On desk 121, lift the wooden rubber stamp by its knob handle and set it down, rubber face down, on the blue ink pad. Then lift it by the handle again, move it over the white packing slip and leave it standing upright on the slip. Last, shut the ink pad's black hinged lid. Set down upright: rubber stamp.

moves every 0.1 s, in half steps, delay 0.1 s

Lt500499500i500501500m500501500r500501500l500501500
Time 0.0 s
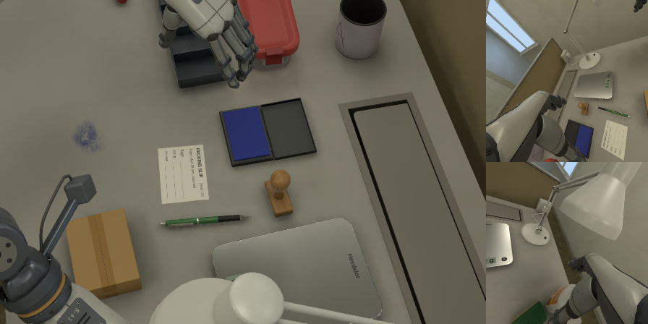C557 R464717325499600500583500444096t515488623i521606624m504606625r487607622l472604602e390685298 L485712428499600501417499556096t515512623i521394624m504394625r487393622l472396602e430705480

L506510497499498497500t500489501i500512501m500512500r500512500l500509505
L515526490497498494500t500488501i500514501r500512500l500508504
L524546482493496492500t500486501i500513500m500512500r500512500
L534560478491494488500t500487500i500512500m500512500r500512500l501511503
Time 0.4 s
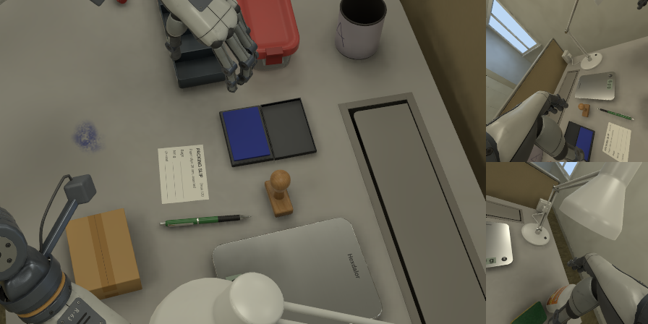C557 R464717325499600500583500444096t515488623i521606624m504606625r487607622l472604602e390685298 L487716427503600499416503555080t515501624i521407625m504405625r487404622l472404607e429707481

L540568475490494485500t500488500i500511500m500512500r500512500l500512502
L542574471491494483500t500495500i500505500m500510500r500510500l500505501
L547572467491494483500t500496500i500503500m500505500r500505500l500501499
L551568465490494485500t500494500i500503500m500501500l500501499
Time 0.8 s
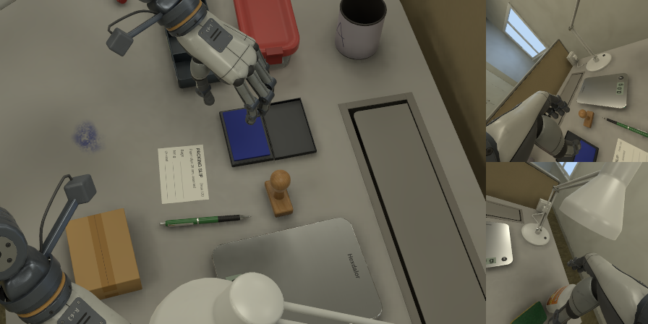C557 R464717325499600500583500444096t515488623i521606624m504606625r487607622l472604602e390685298 L496731420513599493415515550057t515490624i521418625m504418625r488418622l473416610e426713481

L552556466493494489500t501480497i500511499m500503499e520476498
L550542466496496491500t500495500i500504500
L543532470497498494500t500505500i500497500m500501500
L538522474496498495500
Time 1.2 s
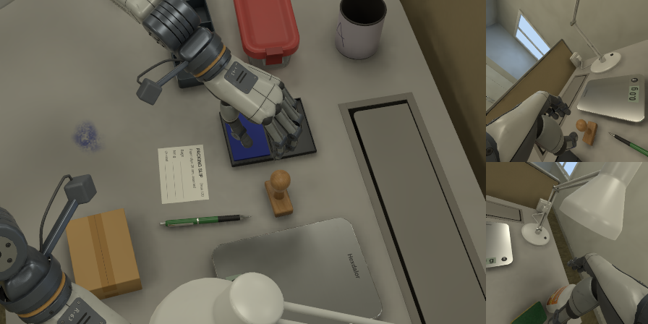C557 R464717325499600500583500444096t515488623i521606624m504606625r487607622l472604602e390685298 L507743413521597489415523547040t516478624i521425625m504421625r488419622l473417609e430708480

L532512481498498496500
L522506490i500499500m500499500
L512504495
hold
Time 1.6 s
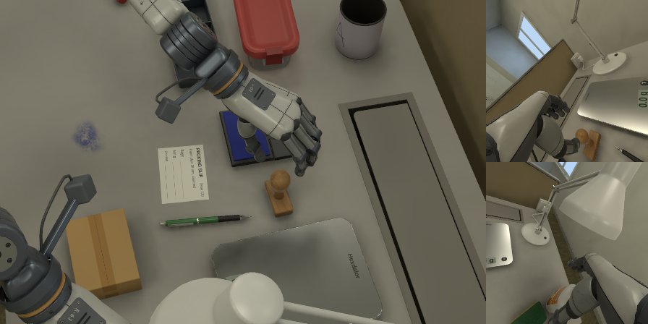C557 R464717325499600500583500444096t515488623i521606624m504606625r487607622l472604602e390685298 L513746409523597488415526546052t515487624i521420625m504420625r488419622l473417609e438691476

L503500499
hold
L500500500
hold
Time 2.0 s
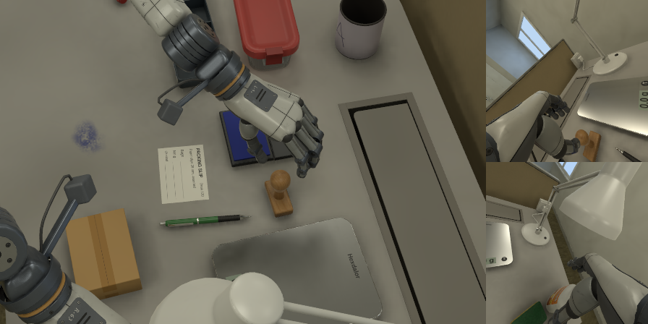C557 R464717325499600500583500444096t515488623i521606624m504606625r487607622l472604602e390685298 L514746409523597488415526546052t515487624i521420625m504420625r488419622l473417609e439688475

hold
L499510502
L498526503
L498536503
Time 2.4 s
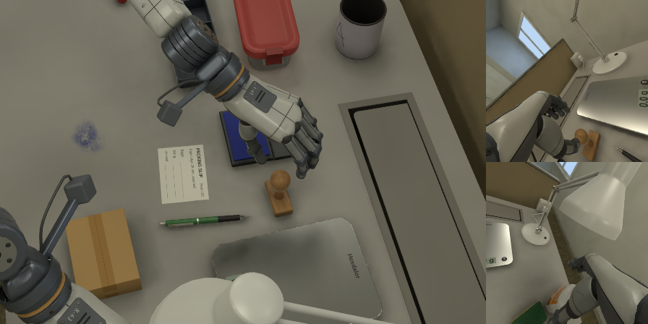C557 R464717325499600500583500444096t515488623i521606624m504606625r487607622l472604602e390685298 L513748409523597488415526546052t515487624i521420625m504420625r488419622l473417609e439688475

L498538503
L499536502
L498530499
L498522499
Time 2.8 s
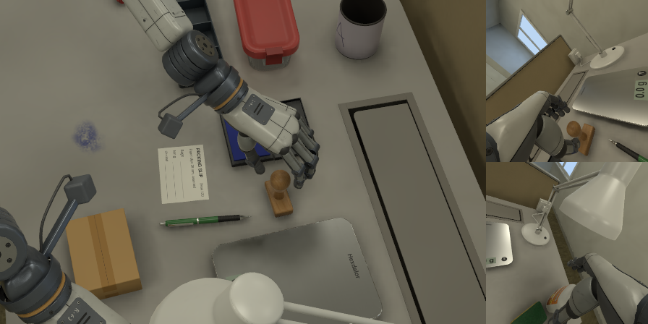C557 R464717325499600500583500444096t515488623i521606624m504606625r487607622l472604602e390685298 L513756410523597488415526546052t515487624i521420625m504420625r488419622l473417609e440688474

L500516500
L500510500
hold
hold
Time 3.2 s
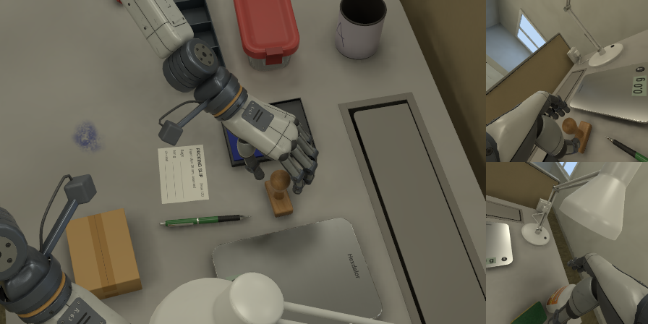C557 R464717325499600500583500444096t515488623i521606624m504606625r487607622l472604602e390685298 L513759410523597488415526546052t515487624i521420625m504420625r488419622l473417609e442688473

Lt500499500i500501500m500501500r500501500l500502500
Lt500495500i500505500m500505500r500505500l500506500
hold
Lt500495500i500505500m500505500r500505500l500506500
Lt500496500i500505500m500505500r500505500l500505500
Lt500497500i500505500m500505500r500505500l500505500
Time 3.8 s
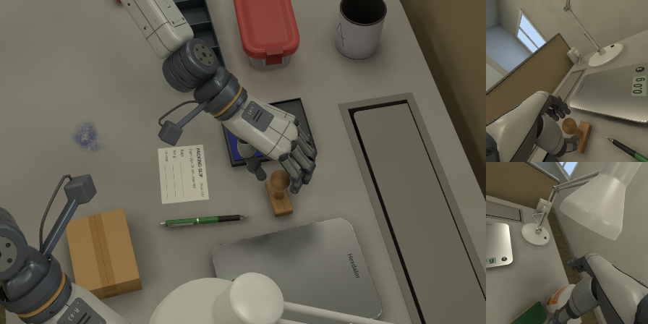C557 R464717325499600500583500444096t515488623i521606624m504606625r487607622l472604602e390685298 L513759410523597488415526546041t515482624i521425625m504425625r488424622l473425609e442688473

Lt500497500i500505500m500505500r500505500l500505500
Lt500496500i500505500m500505500r500505500l500505500
Li500504500m500505500r500505500l500505500
Lt500496500i500504500m500505500r500505500l500505500
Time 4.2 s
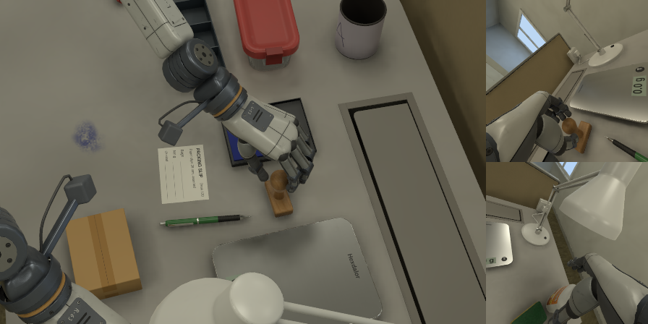C557 R464717325499600500583500444096t515488623i521606624m504606625r487607622l472604602e390685298 L513759410523597488415526546032t515478624i521431625m504431625r488430622l473430609e442688473

Lt499496500i500505500m500505500r500505500l500505500
Lt499499500m499500500r500505500l500505500
Lt499501500m500499500r500505500l500505500
Lt501491498i500503499m500503499r500504500l500502500
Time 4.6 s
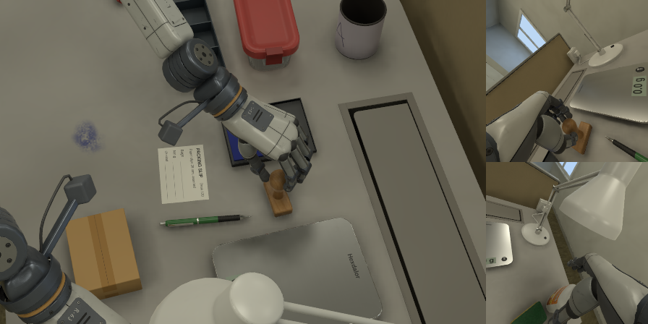C557 R464717325499600500583500444096t515488623i521606624m504606625r487607622l472604602e390685298 L513759410523597488415526546026t515476625i521435626m504435626r488436622l473437609e442688473

Lt501484496i500506498m501505498
L499492502t501489498i500504499m500503499
L499478502t501489498i500505499m500504499
L501462505t501487497i499507498m500505498
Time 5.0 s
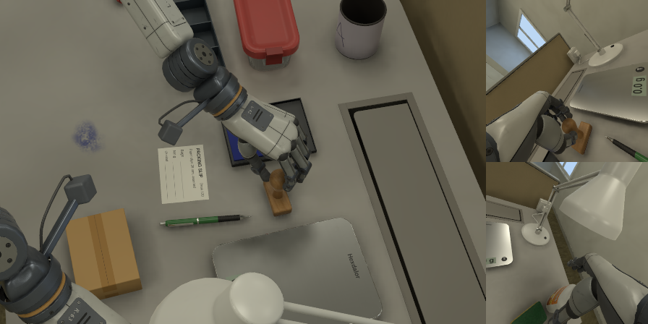C557 R464717325499600500583500444096t515488623i521606624m504606625r487607622l472604602e390685298 L513758410523597488415526546024t515474624i521436625m504434625r488440622l472439609e441688473

L499450513e465554528
L490456522t501486496i499509497m500507498r500501500l500501500
L481476537500504500500
L478488550t501483496i500510497m501507498
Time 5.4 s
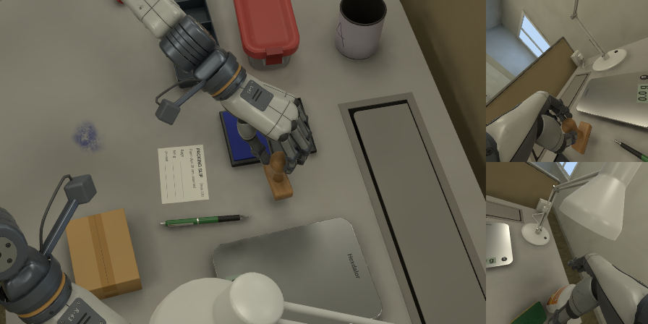C557 R464717325499600500583500444096t515488623i521606624m504606625r487607622l472604602e390685298 L512749412523597487415526545023t516473624i521436625m504434625r488440622l472439609e434701479

L476494562503504499500t501481495i500511497m501508498r500501500
L471498574503506499500t501479494i499512496m501508497
L470502575
L474504568500504500500m500509497
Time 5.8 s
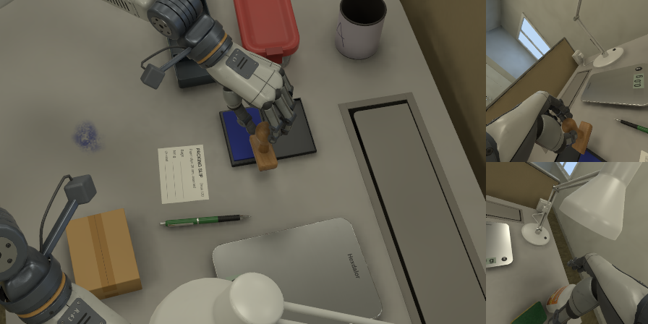C557 R464717325499600500583500444096t515488623i521606624m504606625r487607622l472604602e390685298 L506747426522597487416526548023t516473624i521436625m504434626r488442622l472440609e421716482

L480510555500504500500
L485518542t501483495i500510497m501508497
L490520525502502501500t501486497i500508498m501507498
L495518513
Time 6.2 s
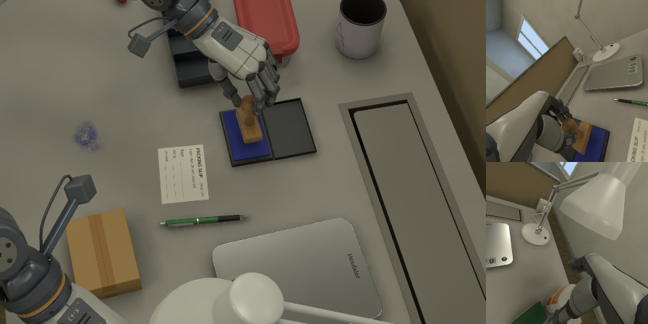C557 R464717325499600500583500444096t515488623i521606624m504606625r487607622l472604602e390685298 L501750439522597486418526550023t516473624i521436625m504435626r488442622l472440609e410722483

L499512506
Lt500485496m500507497
hold
hold
